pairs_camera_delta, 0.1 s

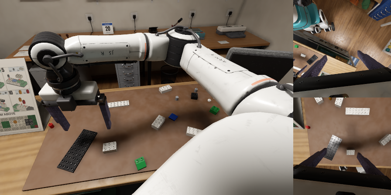R -196 92 461, 0 72 69, 100 -3 3, 128. L -454 172 -40, 0 73 68, -73 46 -50, 128. Base. Head -43 43. Camera 1373, 0 -73 -68

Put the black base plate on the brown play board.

R: position x=-4 y=+12 z=+7 rotation rx=+0.0 ry=+5.8 rz=+5.5 | L: position x=+0 y=+0 z=+0
